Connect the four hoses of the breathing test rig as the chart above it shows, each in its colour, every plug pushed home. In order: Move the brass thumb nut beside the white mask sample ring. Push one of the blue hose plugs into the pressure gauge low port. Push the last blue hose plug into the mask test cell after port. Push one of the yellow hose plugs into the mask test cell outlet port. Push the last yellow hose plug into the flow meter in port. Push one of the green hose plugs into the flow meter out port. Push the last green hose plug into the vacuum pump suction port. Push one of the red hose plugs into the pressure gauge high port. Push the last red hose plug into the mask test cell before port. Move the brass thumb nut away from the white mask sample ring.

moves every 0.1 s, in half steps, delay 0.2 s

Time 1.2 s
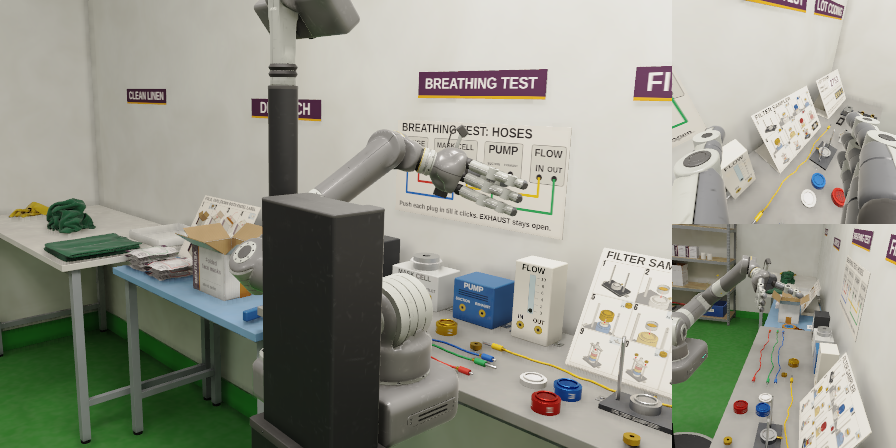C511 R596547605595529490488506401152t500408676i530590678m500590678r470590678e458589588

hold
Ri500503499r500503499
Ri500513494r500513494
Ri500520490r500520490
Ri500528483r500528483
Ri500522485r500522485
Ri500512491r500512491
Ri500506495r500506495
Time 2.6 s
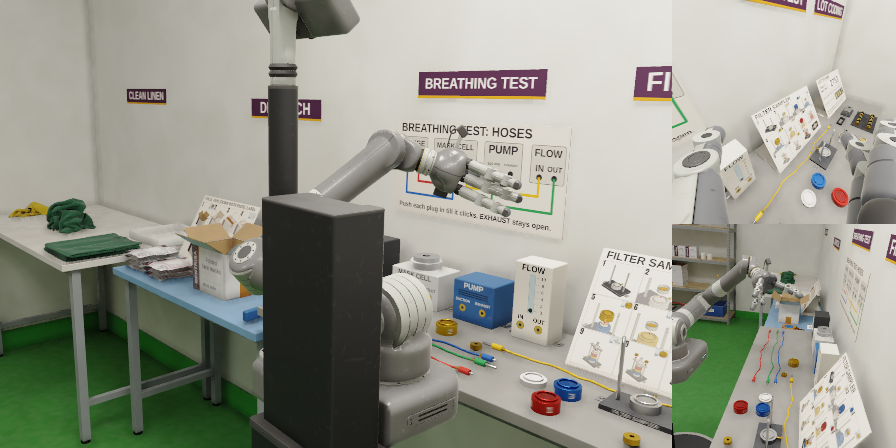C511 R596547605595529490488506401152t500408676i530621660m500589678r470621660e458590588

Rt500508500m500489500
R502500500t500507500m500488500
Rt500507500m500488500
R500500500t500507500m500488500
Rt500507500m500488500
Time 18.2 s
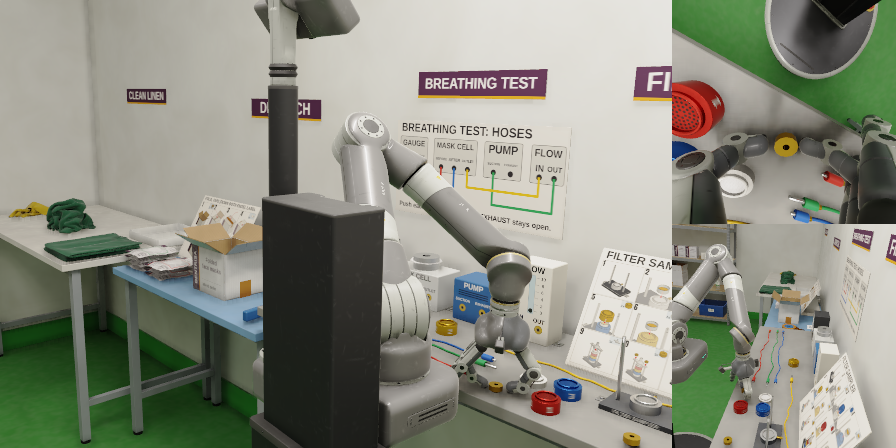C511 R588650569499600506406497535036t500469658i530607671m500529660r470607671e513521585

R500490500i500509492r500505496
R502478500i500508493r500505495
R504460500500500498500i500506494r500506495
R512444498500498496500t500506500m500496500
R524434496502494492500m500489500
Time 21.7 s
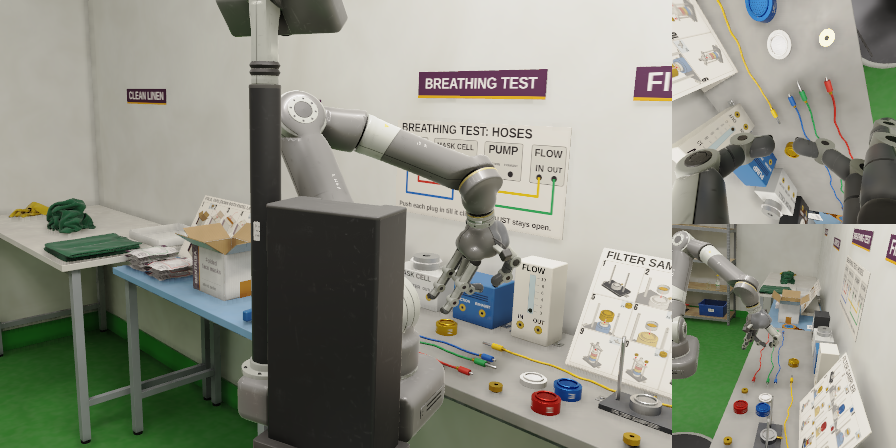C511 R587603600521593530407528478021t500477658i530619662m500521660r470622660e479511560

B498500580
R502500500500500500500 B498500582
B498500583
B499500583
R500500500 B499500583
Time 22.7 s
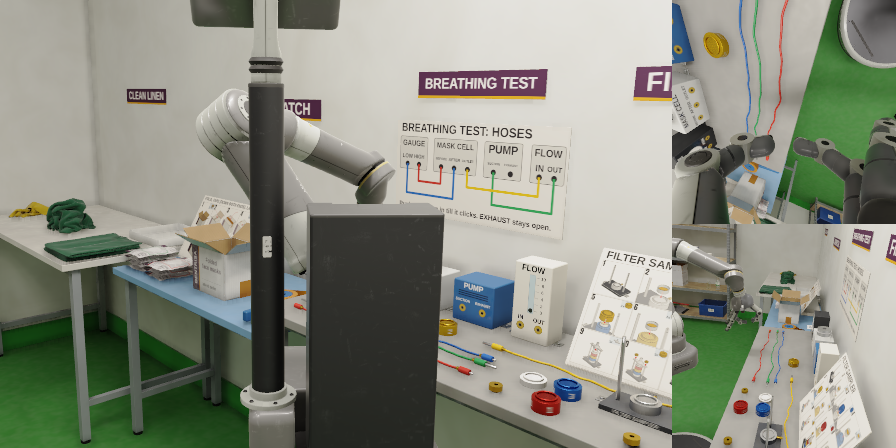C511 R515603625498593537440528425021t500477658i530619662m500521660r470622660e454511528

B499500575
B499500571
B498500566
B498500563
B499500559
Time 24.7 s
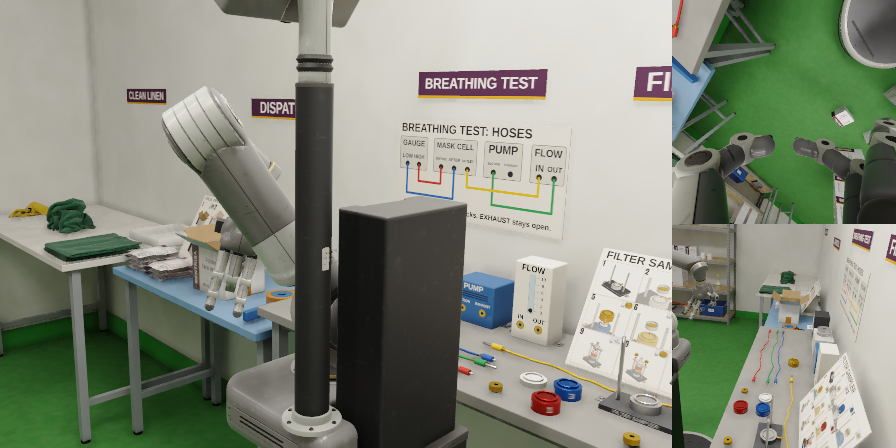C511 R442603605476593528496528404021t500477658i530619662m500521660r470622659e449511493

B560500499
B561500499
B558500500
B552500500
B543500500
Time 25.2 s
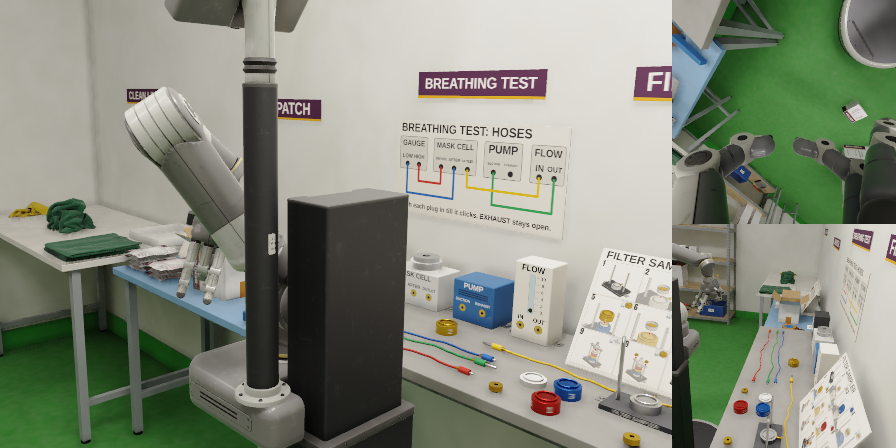C511 R419603629476593528496528404021t500477658i530619662m500521660r470622659e427511515

B531500500
B518500500
B506500498
B502500492
R502498498 B503500482
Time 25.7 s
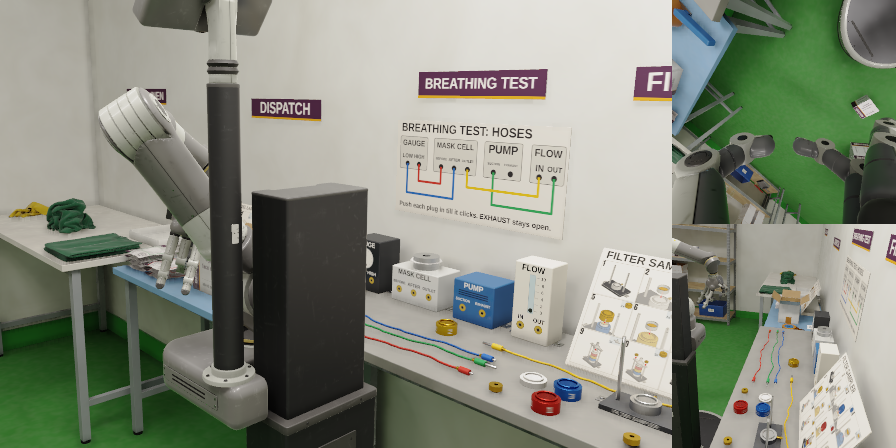C511 R405604644476593528496528404021t500477658i530619662m500521660r470622659e413511530

B505500471
R500500502500502500500 B507499460
R504500500 B509499451
B511499443
B512499436
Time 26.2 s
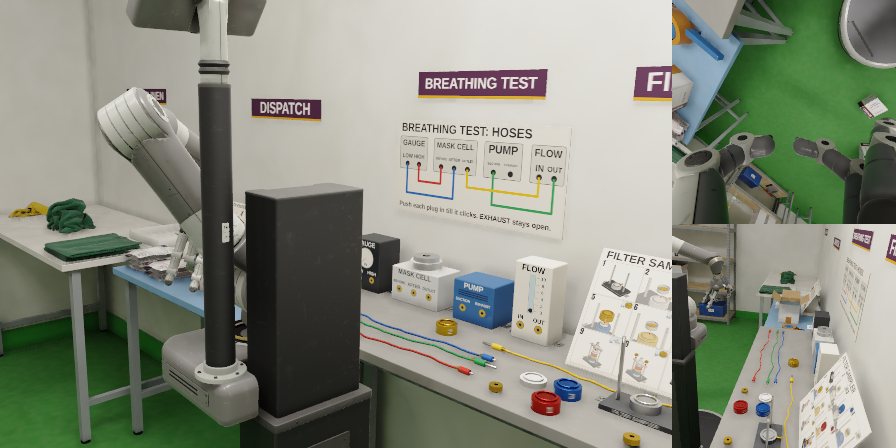C511 R412603651479593531487528405021t500477658i530619662m500521660r470622659e410511536

B513499431
B514499426
R502500502 B515499423
B515499423
B515499424
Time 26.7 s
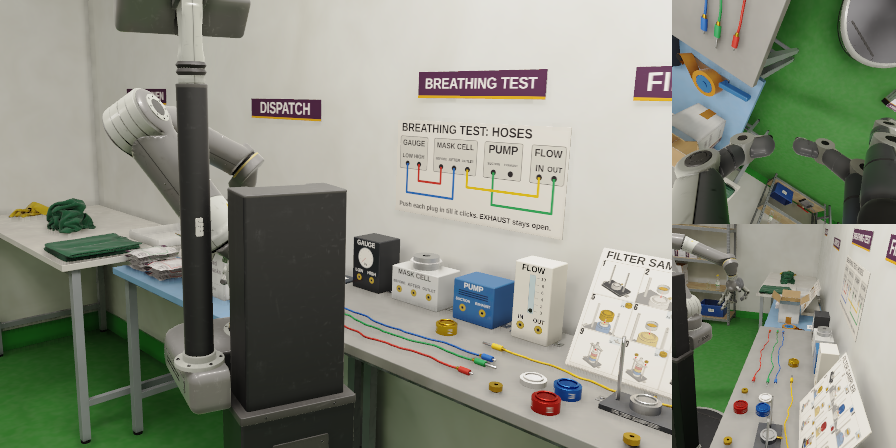C511 R437603668487593535464528411021t500477658i530619662m500521660r470622659e406511558

B514499426
B513499430
B512499435
B511499442
R498500500 B510499450
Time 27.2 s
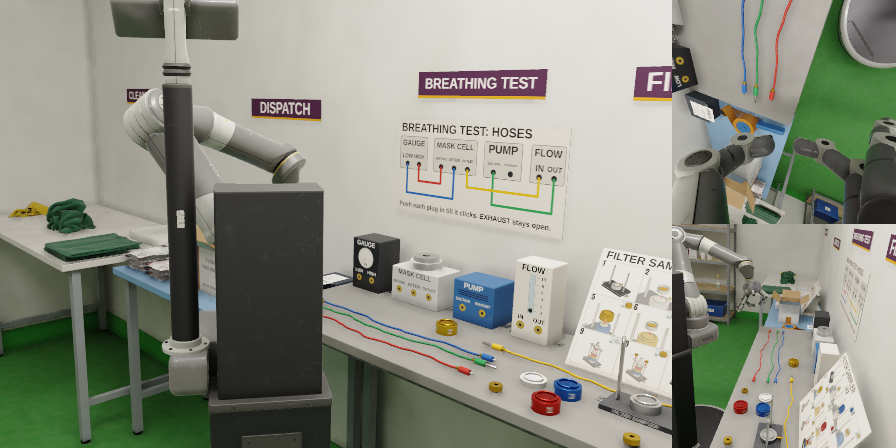C511 R469603680497593537440528425021t500477658i530619662m500521660r470622659e408511583

B508499460
B506499470
B504499480
R498498500 B501499491
hold
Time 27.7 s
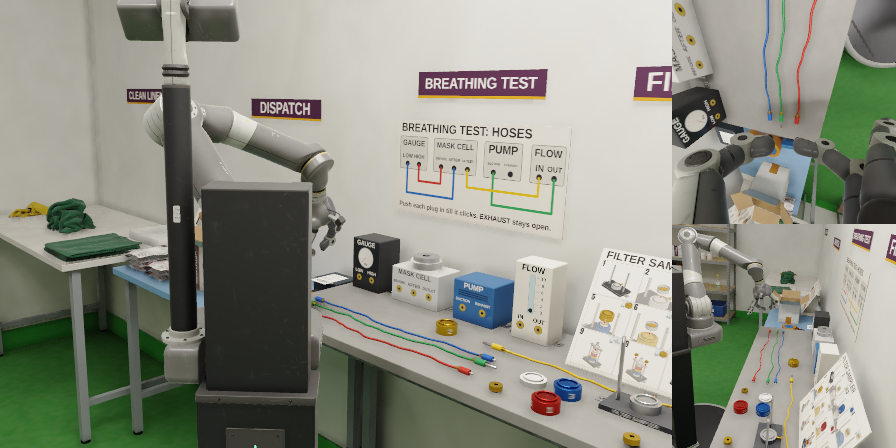C511 R489603682504593537428528437021t500477658i530619662m500521660r470622659e413511598

hold
hold
hold
hold
R500508510496498502500 B500500500
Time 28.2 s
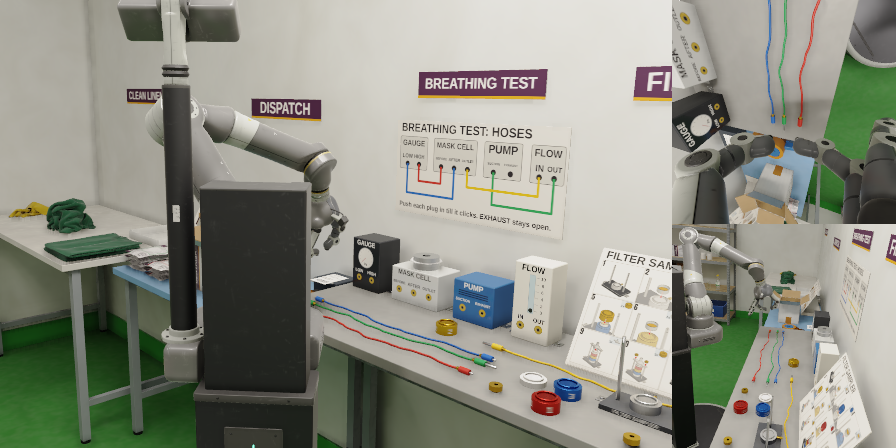C511 R491603682505593537427528438021t500477658i530619662m500521660r470622659e413511599

R502520522492494502500
R501534536488490504500
R501544548484488506500e565482561
R501546552484486506500e563490567
R501542548486486504500e539510573
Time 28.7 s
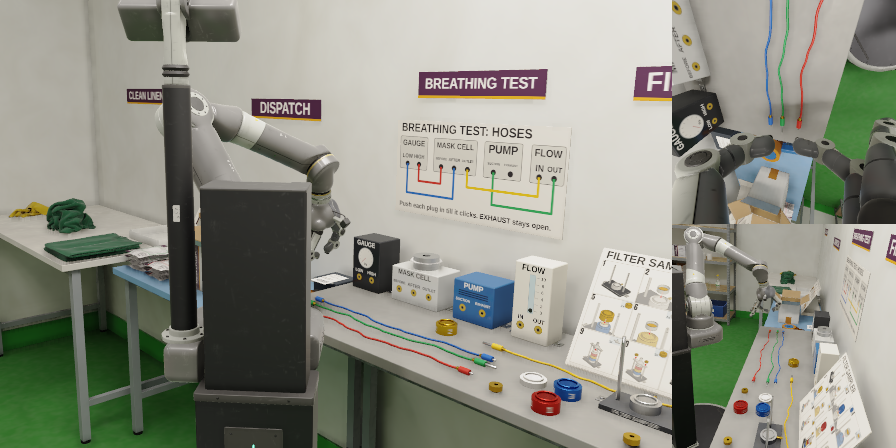C511 R491606686503594533428525435021t500477658i530619662m500521660r470622659e418509605

R499540544486486504500e510532584
R499544552482486504500e496556600
R501556564478482504500e506570610
R501564568478480504500e522570606
R501560564480482504500
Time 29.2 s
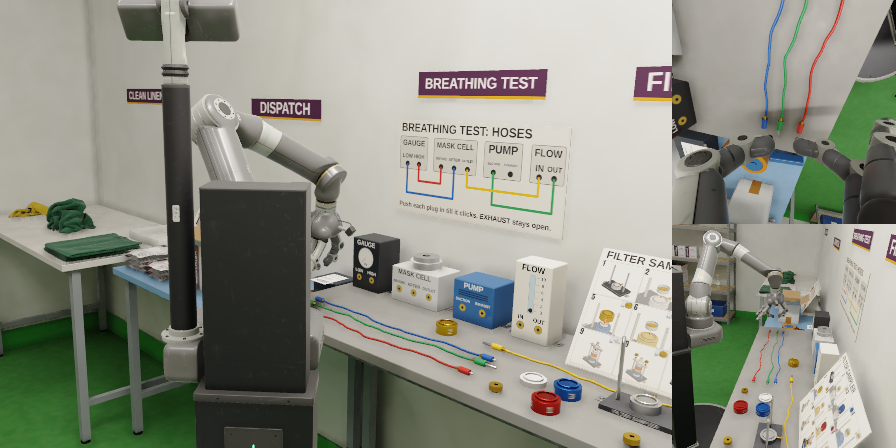C511 R491620700494599515438508422021t500477658i530619662m500521660r470622659e427515628

R501550552482484504500
R499536538488488502500
R500520522494494500500
R500508508
R500502502
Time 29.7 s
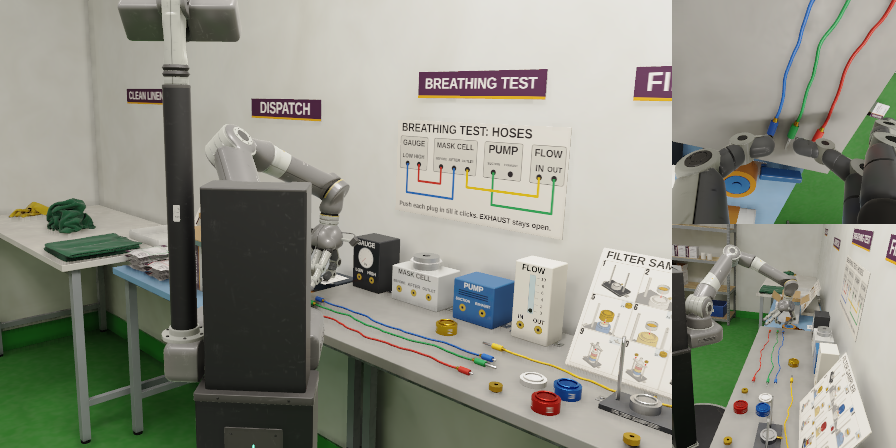C511 R491635715490599494451490413021t500477658i530619662m500521660r470622659e434532652

hold
R500500500500498500500
hold
hold
R502510500
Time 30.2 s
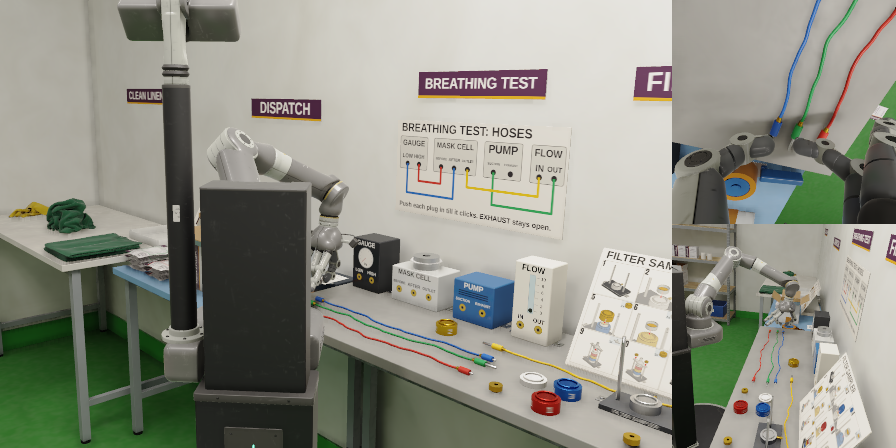C511 R491636717491599493453490413021t500477658i530619662m500521660r470622659e435533653

R506522500
R508536498
R508544498502498500500
R506540498
R504532498
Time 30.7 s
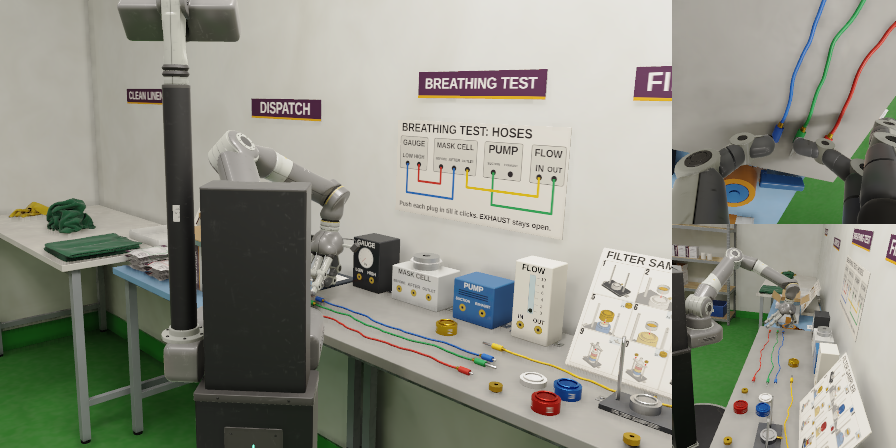C511 R492641717491599493453489412021t500477658i530619662m500521660r470622659e435535655

R502524500
R500522500
R500516500
R500510500
hold
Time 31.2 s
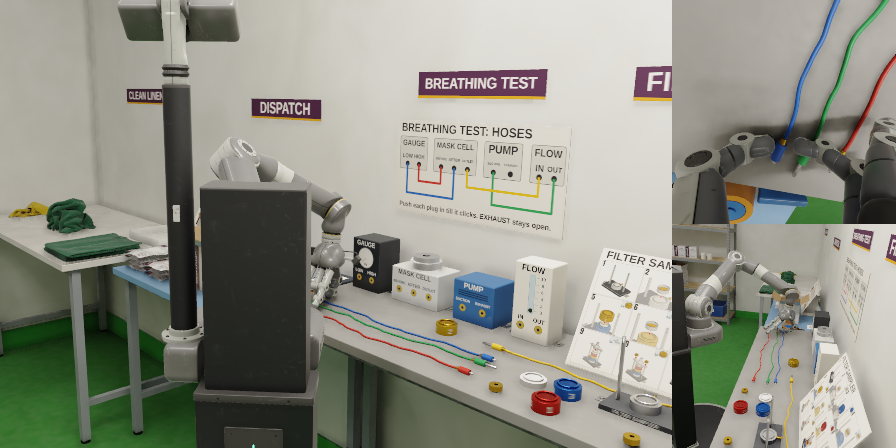C511 R493650716491599494453490412021t500477658i530619662m500521660r470622659e435540658

hold
R500500500t500504500m500496500r500503497
Rt500505500
Rm500496500
Rt500504500m500495500
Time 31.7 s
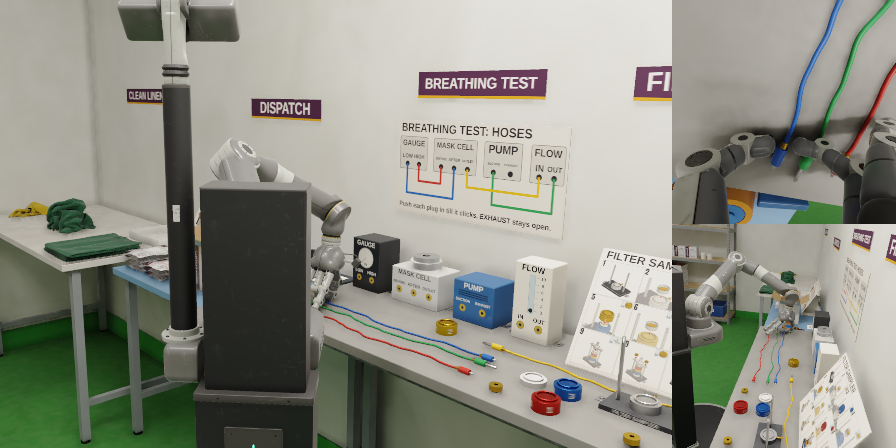C511 R493651716491599494454490412020t500477658i530619662m500520660r470622660e435540658

Rt500503500
Rt500503500m500496500
Rt500504500m500495500
Rt500504500
Rt500499500m500499500
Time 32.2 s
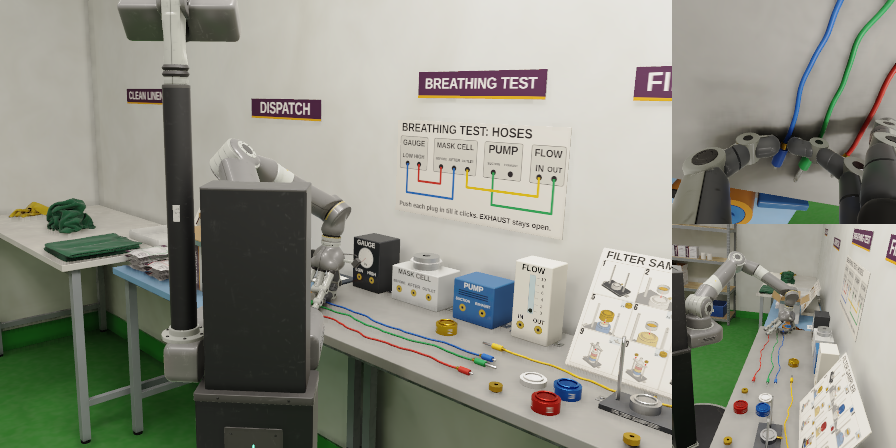C511 R493651716491599494453490412007t500483658i530619662m500514660r470621660e435540658

Rt500501499i500505495m500497499r500503498
Rt500502498i500502499m500496498r500499501
Ri500499500r500497503
Rt500502499i500498501r500495504
Ri500496503r500495504
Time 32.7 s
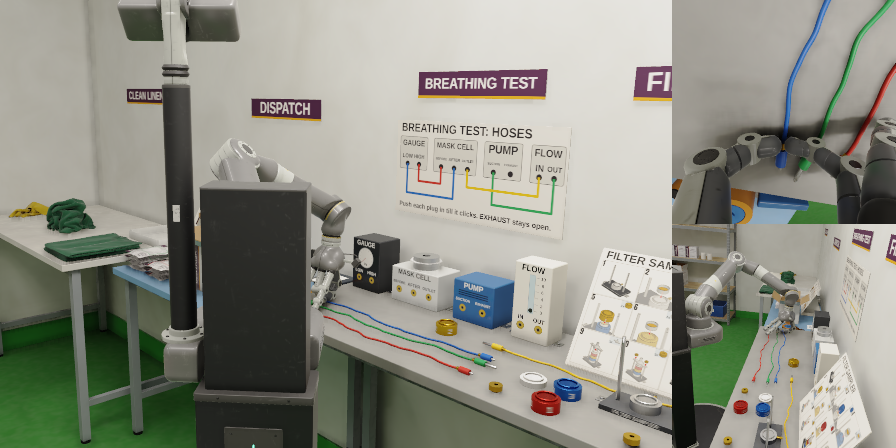C511 R493651716491599494453490412002t500485657i530619662m500510660r470622660e435540658

Ri500492506r500496503
Rr500495503
R500496500r500496503
R500488500r500495503
R500476502502502500500t500502499i500498501r500495503
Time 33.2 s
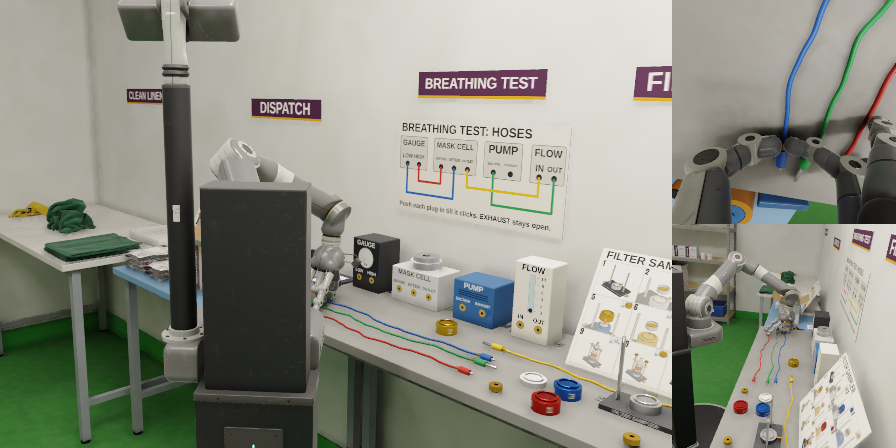C511 R493651716491599494453490412002t500485657i530611668m500510660r470614666e435540658

R498462504502504500500r500496502
R492448508504510500500i500498501r500497502
R488436516506516502500i500498501
R480428524508524502500i500498501m500497498r500498501e493468472
R475424530510530502500t500503499i500496502m500496498r500496502e487470468
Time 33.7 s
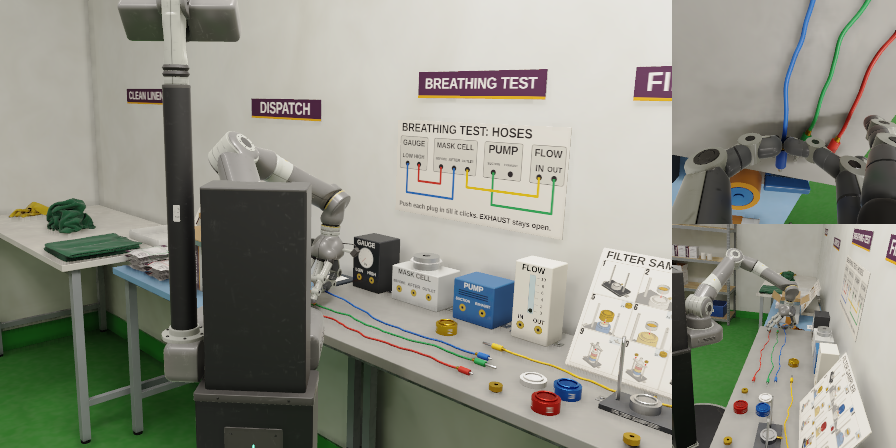C511 R492641718490599497448493415001t500485657i530608669m500510659r470608669e435536655

R471424531512532502500i500494503m500495498r500494503
R473426531512534502500t500504498i500492504r500493504
R471426533512534502500i500493504m500494497r500493504
R469424535512534504500t500504498i500494503r500494503
R471422535510536506500t500505498i500496502m500493496r500496502
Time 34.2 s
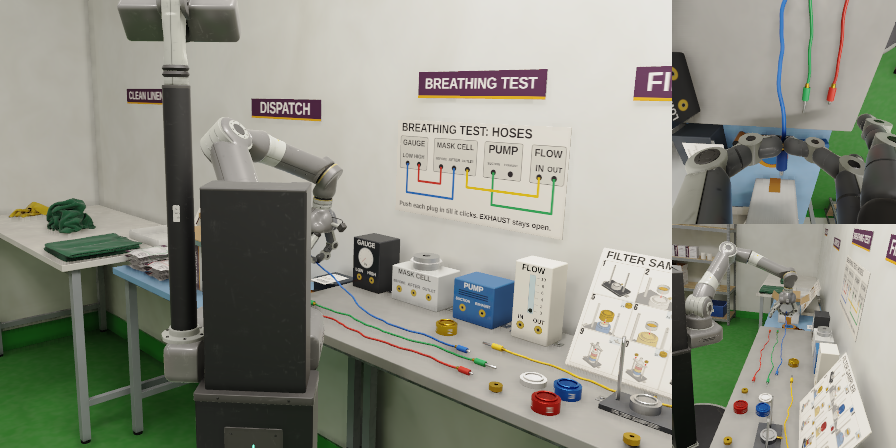C511 R486622726490599509428499431000t500486657i530602673m500509660r470602672e432527646

R471422533508536506500r500497501
R471422535506534508500i500498501r500498501
R469422535506534510500
R477432534506536508500
R483446530506536508500
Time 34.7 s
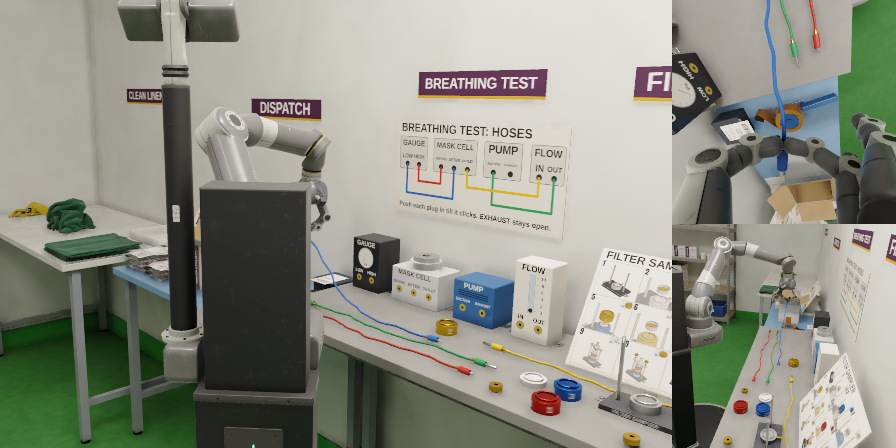C511 R476598737490597522407499462000t500487658i530596676m500510660r470595676e431520639

R496474524504534508500
R514506518500534508500
R530538511498536508500
R542560505496536508500
R546570501496536506500
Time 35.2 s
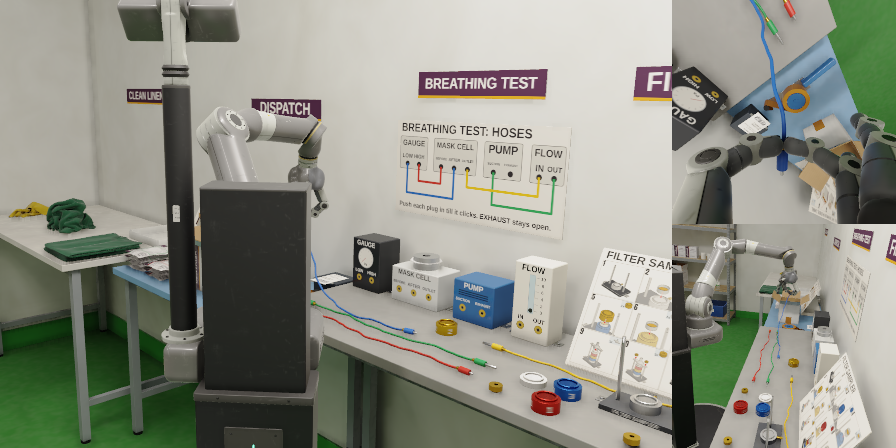C511 R475590743491596528401493492000t500487658i530595676m500510660r470595676e432520639

R550574501494536506500
R548574501494536506500e503538540
R548572501492536504500e507542542
R548570501490534504500e515542542
R546570501490534506500
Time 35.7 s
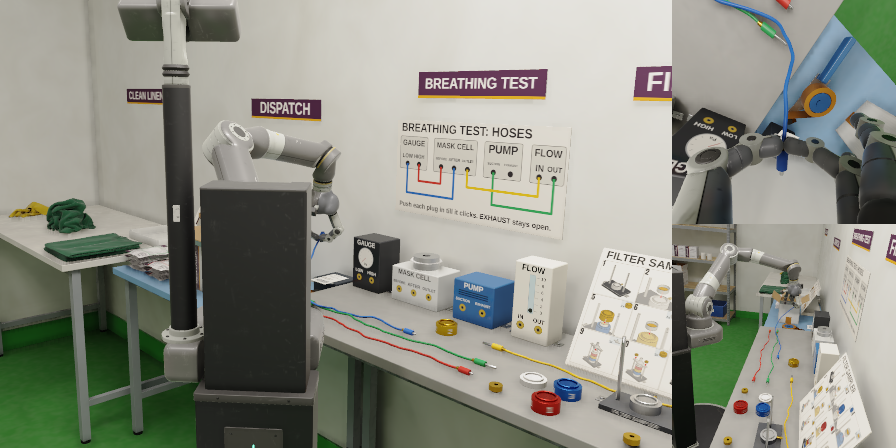C511 R489611744495597524406487531000t500487658i530595676m500510660r470595676e433529648

R546572501488534506500
R546570501488534504500
R542566503490530502500
R536560503492524502500
R524550500494518502500
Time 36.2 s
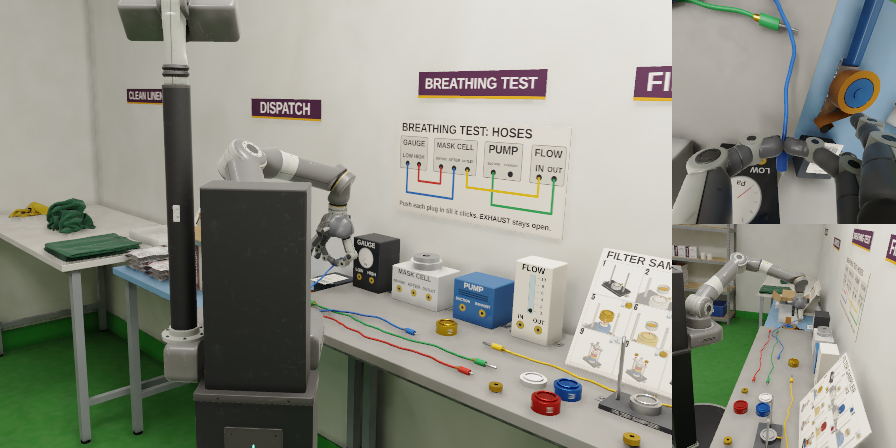C511 R500629744497599515420488559000t500487658i530595676m500510660r470595676e440541660

R516538500498510502500
R508526500500504500500
R504514502
R500506502500500500500t500502499i500501500m500496498r500501499
Ri500505497r500505497
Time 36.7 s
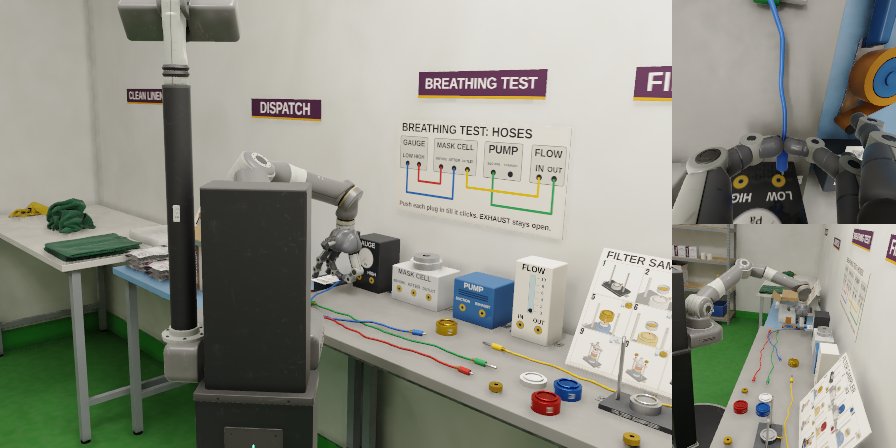C511 R507642744497599511430490571000t500487658i530595676m500510660r470595676e445549666

Ri500508496r500508496
Ri500509496r500509496
Ri500507497r500507497
hold
R502500500i500502499r500502499
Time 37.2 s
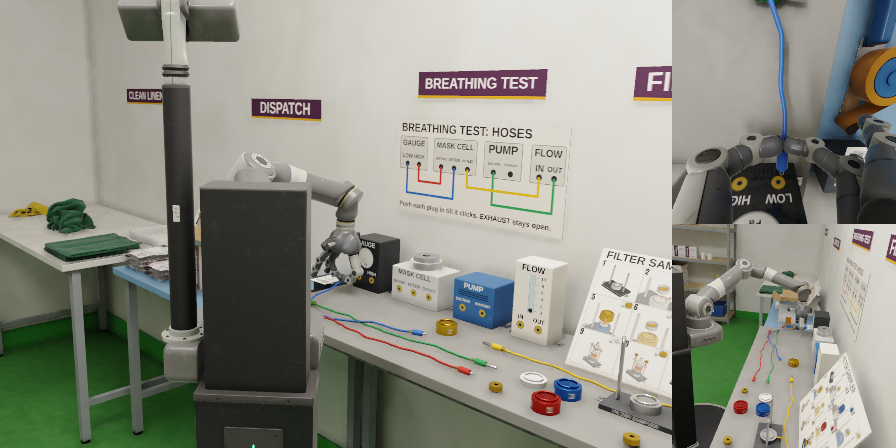C511 R507642745497599511430490571000t500487658i530604672m500510660r470604672e445549666

R506502504
R510506508
R514510512500502500500i500502498r500501499
R516510512
R516508514502502500500
R516506512i500499500
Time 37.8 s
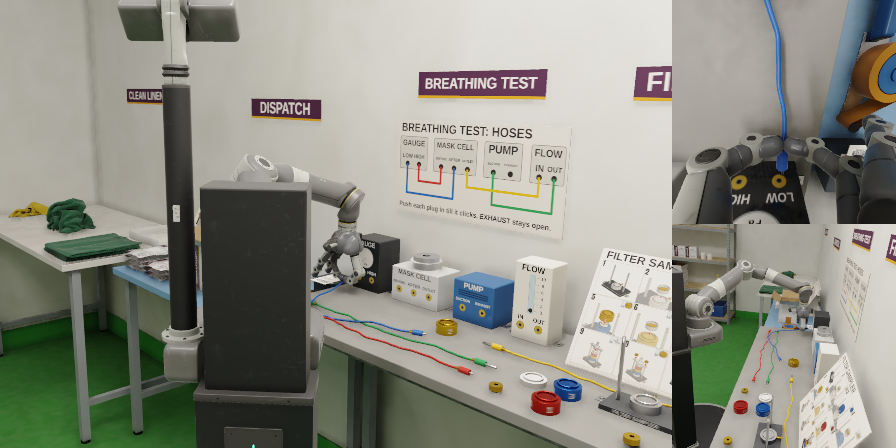C511 R508643746497599511430490571000t500487658i530607670m500510660r470606671e447551667

R512504510
R508500508
R506494506502498498500
R506490504504496496500
R504488504506494496500i500500501r500499501
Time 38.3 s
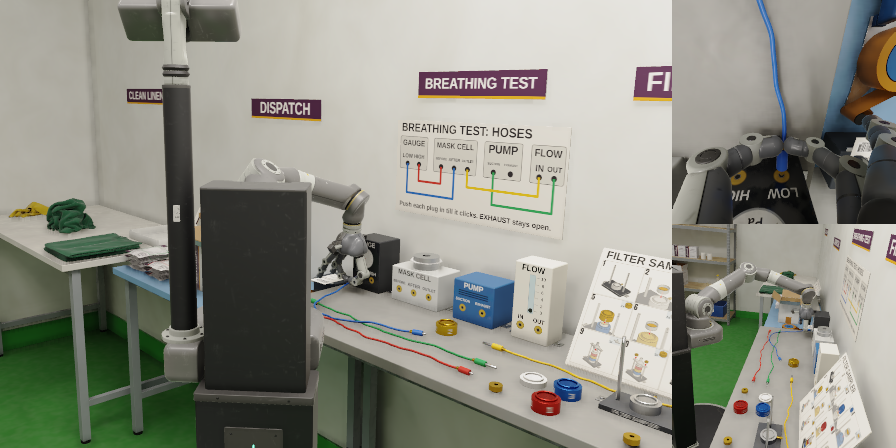C511 R512645749497599511431490572000t500487658i530607670m500510660r470607670e451553669

R504486504506494496500t500503498i500497502m500495497r500497502
R506488506504496496500t500504498i500494504m500494497r500494504
R510490510504498496500t500505497i500493504m500493496r500493504
R514492514i500493503r500494503
R518494516t500506497i500495502m500492496
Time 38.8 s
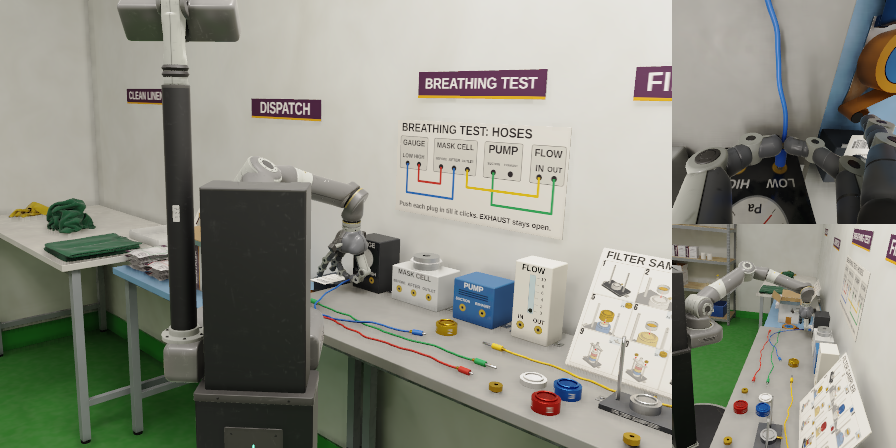C511 R513643750499599515427489568001t500486659i530604672m500510660r470605672e449552668

R520492518i500495502r500496502
R518494516r500496502
R520494518
hold
hold
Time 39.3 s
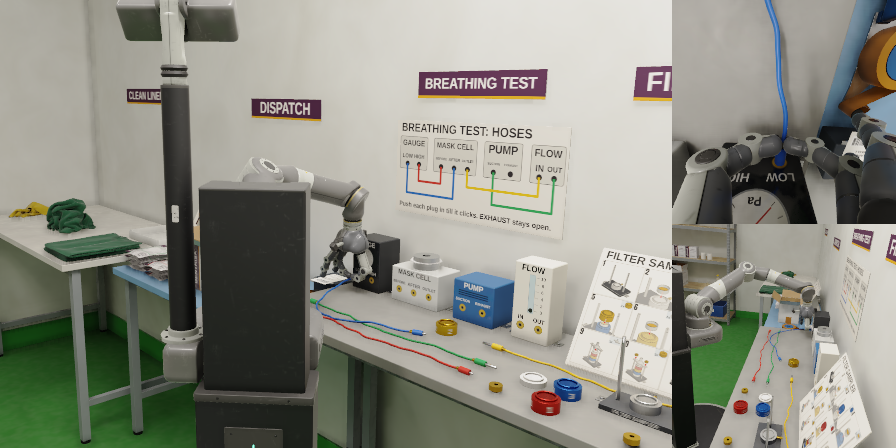C511 R514642751500599515427490568001t500485659i530596675m500509660r470597675e450553669

R520494516
R516494512
R510496508
R504496504
R500498500
R498498498
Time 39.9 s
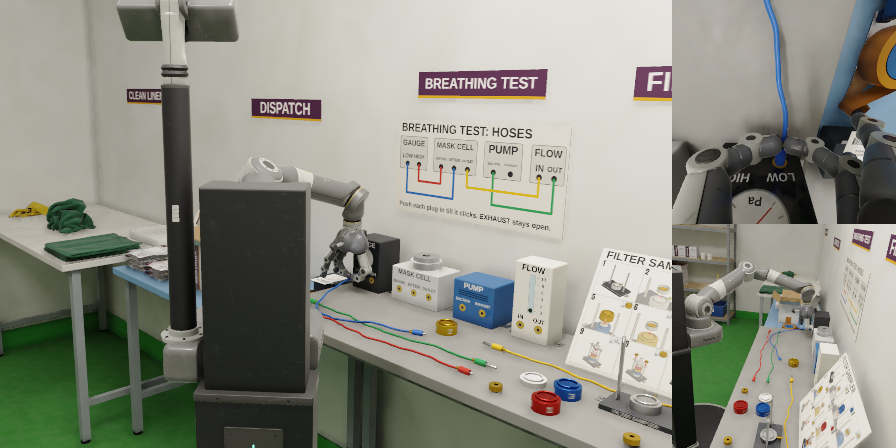C511 R514642751500599516427489568001t500486659i530595676m500509660r470595676e450552669

R496498496500498500500
R494498496i500499501m500493496r500499500
Rt500506496m500492495
hold
hold
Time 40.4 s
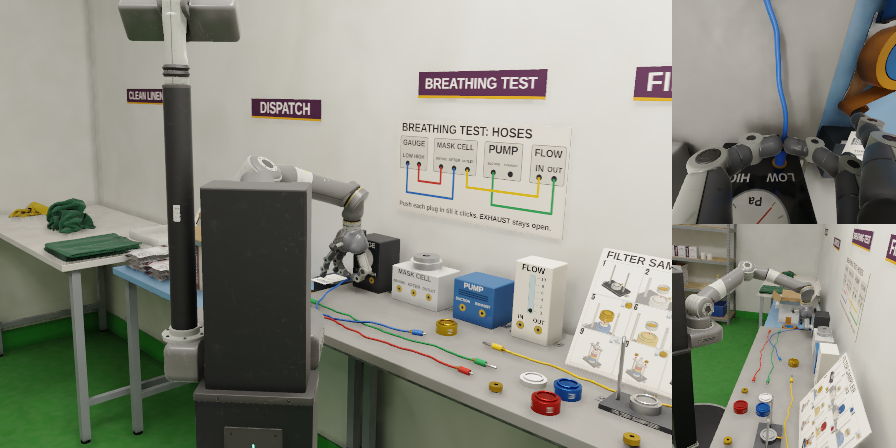C511 R514642750500599516427489568000t500486659i530595676m500509660r470595676e449551668

hold
R498500498t500505496i500503498m500493496r500503499
R502500498t500499498i500514492m500501498r500515492
Rt500493499i500517491m500509500r500521487
R500498500t500491499i500522486m500511500r500524484
Ri500518487m500510501r500518487
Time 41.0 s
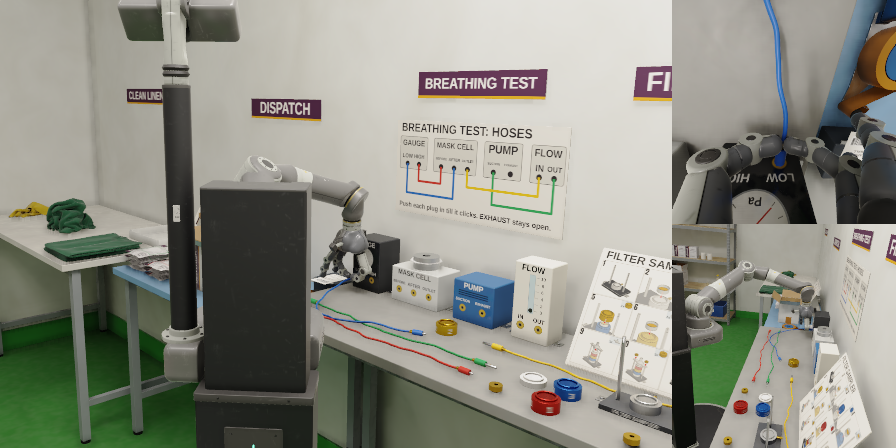C511 R514642750500599516427489567001t500486659i530598674m500509660r470599675e449552668

Ri500513490
R500494498
R498486496
R496474490502502500500r500501499
R498468482504504498500
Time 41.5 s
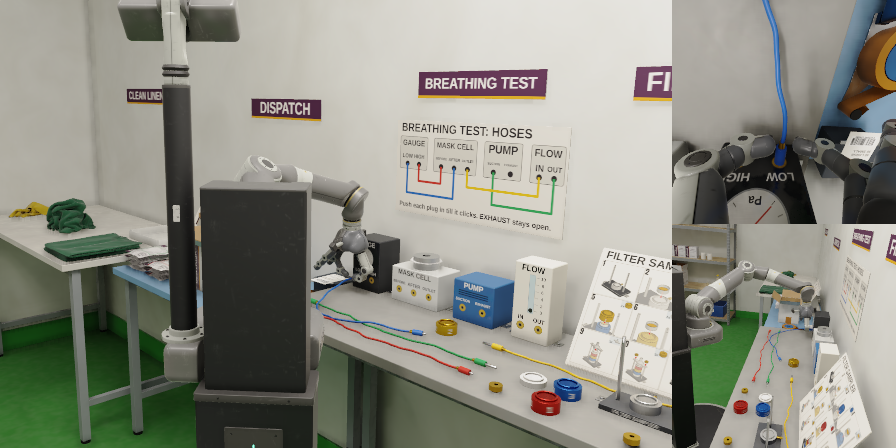C511 R513642750500599516427489567020t500477657i530624657m500521660r470624658e449551668

R503466468510508498500e464472477
R509470456514514496500e455466469
R517476442518518494500e451460461
R525484430522522494500e451460457
R531490423524526494500
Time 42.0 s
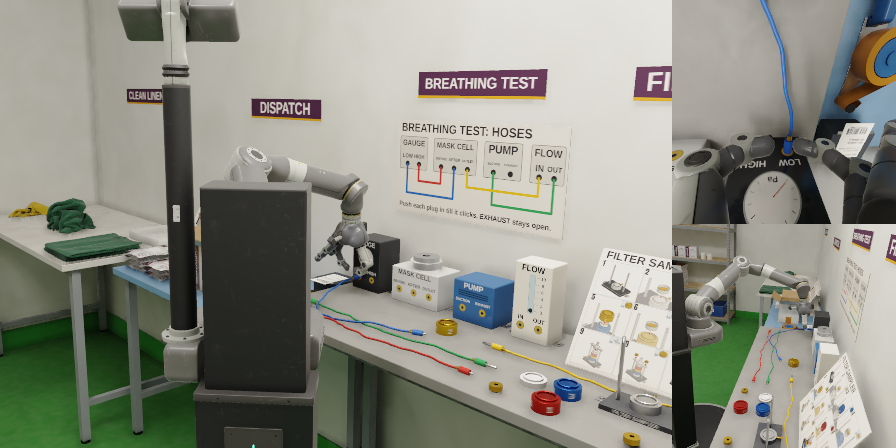C511 R514634745502598522430486570021t500476658i530625657m500521660r470625657e441544662

R532490419524528492500
R534492415520528494500
R536494411518530496500e475474466
R540496409516532498500e481478472
R540496405512532500500e489480474
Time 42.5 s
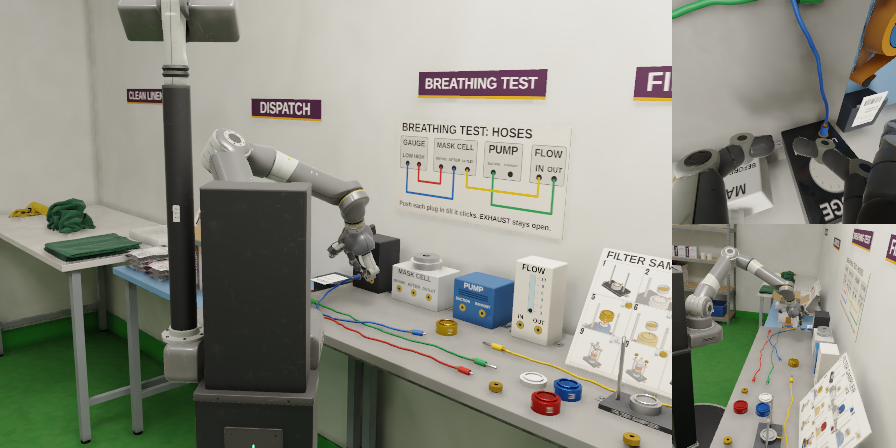C511 R522630723516589542449471581021t500476658i530625657m500521660r470625657e430533650

R542498403504532502500
R542502405498532506500
R542502409494532510500
R542502411490532512500e520496508
R540506415484532516500e524504520
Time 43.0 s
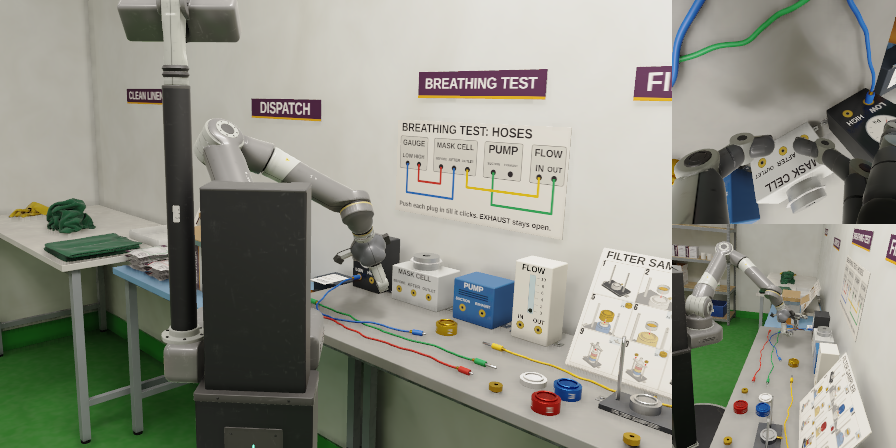C511 R532629699527585544472463589021t500476658i530625657m500521660r470625657e429526644

R538510421482530518500e535508527
R537512427480526518500
R535514431478524520500
R533516435478524522500
R533516439478524522500
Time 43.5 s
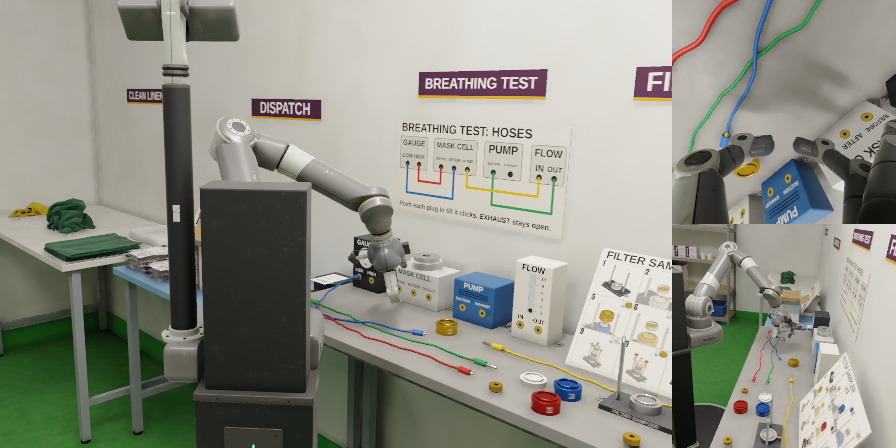C511 R544631673524594524507474596021t500476658i530625657m500521660r470625657e437526648

R529516445480520520500
R523514452484516516500
R515510466490512512500
R510504480494508508500
R504502492496504504500
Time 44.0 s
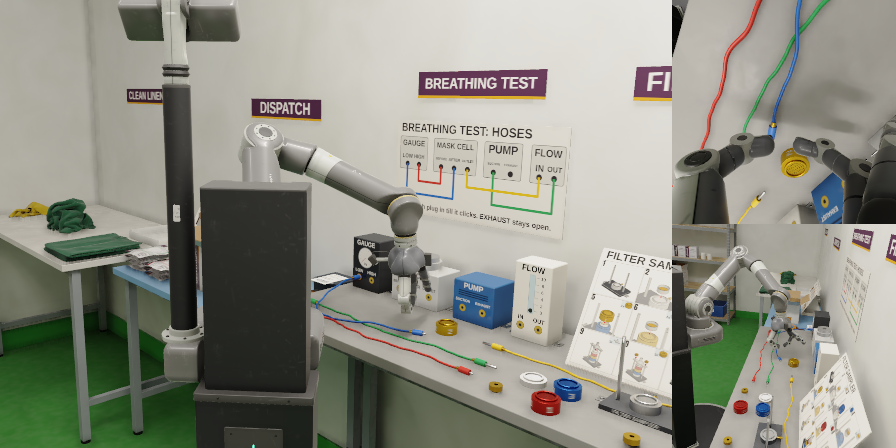C511 R551635657510599504528493596021t500476658i530625657m500521660r470625657e454530656

R502502498
hold
hold
hold
hold
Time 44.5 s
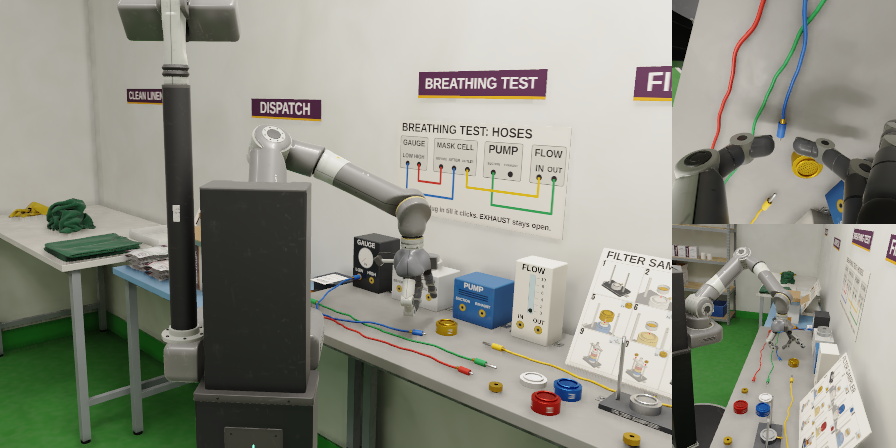C511 R553637653505600499533499594021t500476658i530625657m500521660r470625657e458531657

R498510500
R498522500
R498534502
R496544504
R496540504
R498532502
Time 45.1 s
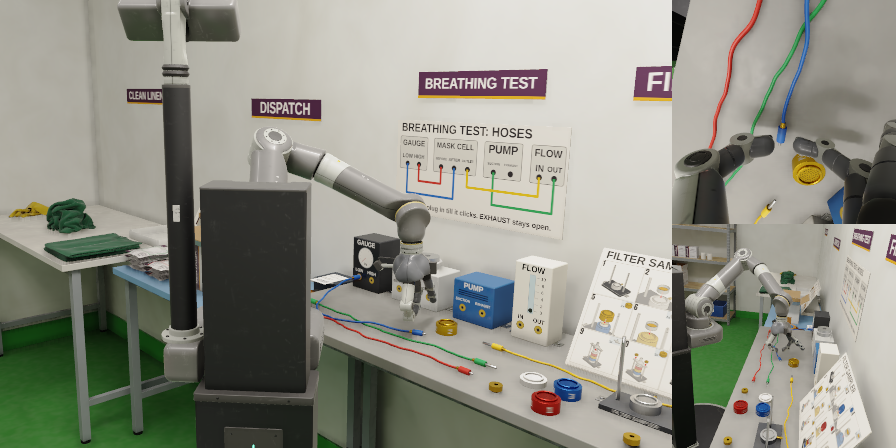C511 R553640653505600499533499594021t500476658i530625657m500521660r470625657e458533659

R498526500
R500522500
R500514500
R498510498
hold
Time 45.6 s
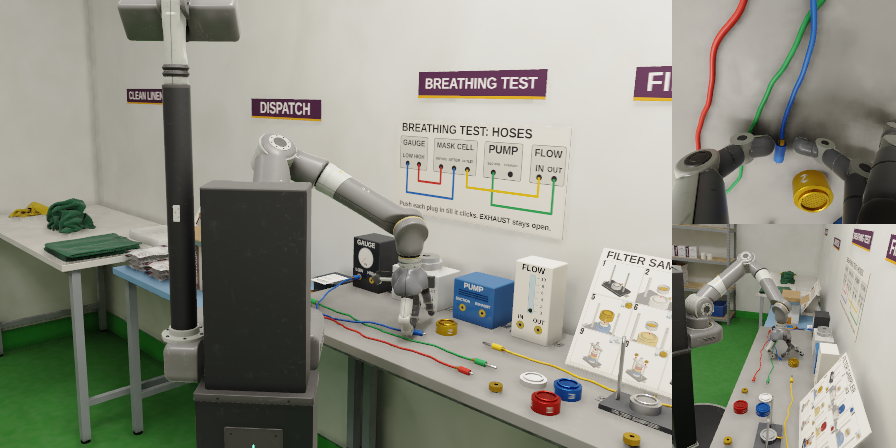C511 R552650654505600499533499594021t500476658i530625657m500521660r470625657e460537662

hold
hold
Rt500505500m500495500
hold
Rt500505500m500495500
Rt500504500m500495500
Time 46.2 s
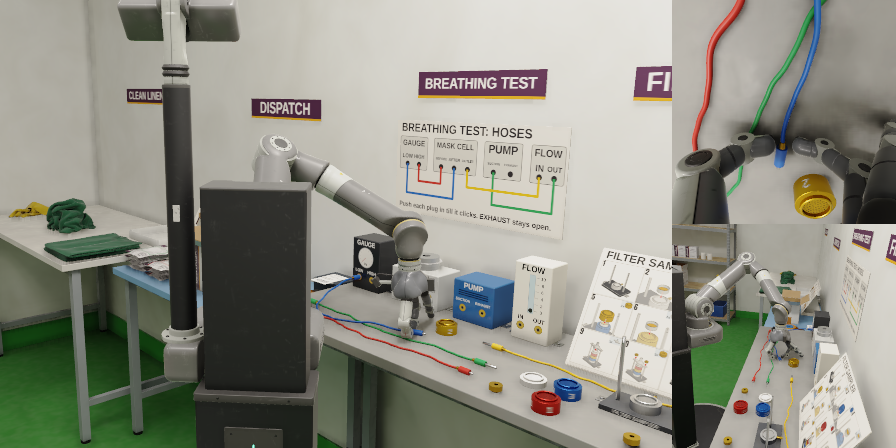C511 R552651654505600499533499594020t500477658i530625657m500520660r470625657e461537662

Rt500503500m500495500
Rt500503500m500495500
Rt500504500m500495500
Rt500500499m500498499
Rt500503498i500497502m500495497r500495504
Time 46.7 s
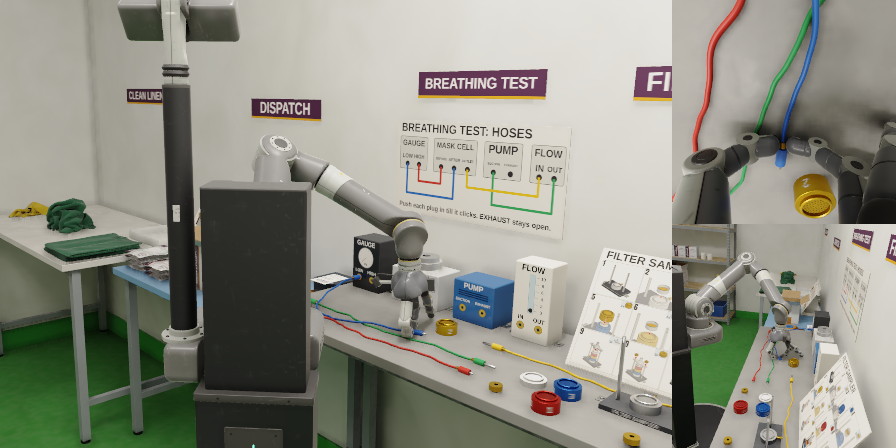C511 R552651654505600499533499594006t500483658i530625657m500512661r470625657e461537662

Ri500494505r500493506
Ri500493506r500493506
Ri500492506m500497499r500492506
Ri500492506r500492506
Rm500496498r500492506
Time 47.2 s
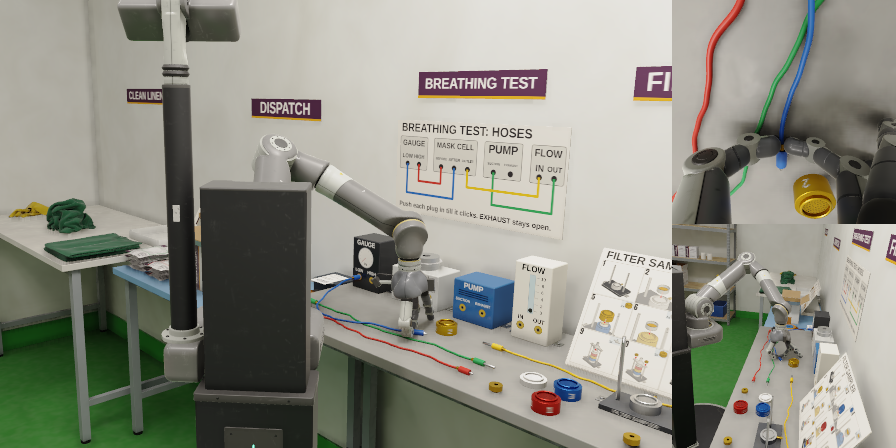C511 R552651654505600499533499594003t500484657i530620661m500510659r470618662e461537662

R500502500t500503499i500492506m500495498r500492505
R500500500t500505498m500492496r500492505
R500494500t500506497i500492505m500490495r500492505
R500484498t500507496i500492505m500489494r500492505
R500470498498498500500t500507497i500492505m500490495r500492505
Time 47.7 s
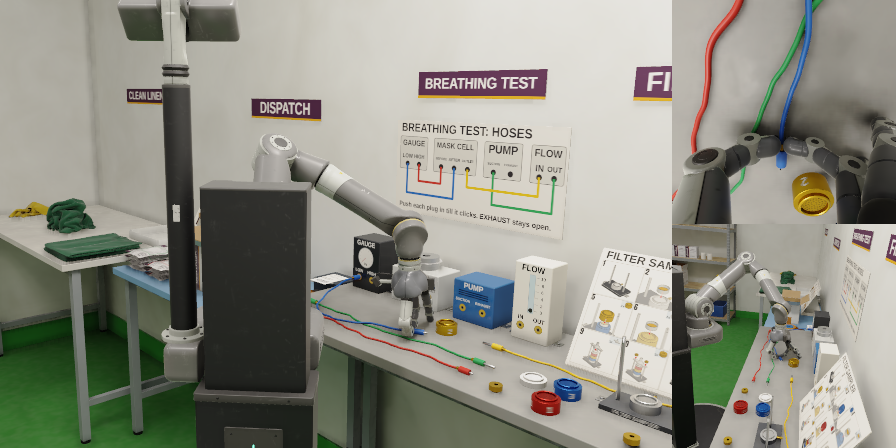C511 R552651654506600500533498594002t500484657i530615665m500509660r470610668e461536662

R504450496500494498500t500504498i500492505m500494497r500494503e482484488
R512430492502490496500t500503499i500493504m500496498r500497501
R520418488502486494500i500496502
R526408485504480492500i500499500r500503498
R528402483504476490500i500503498r500505497
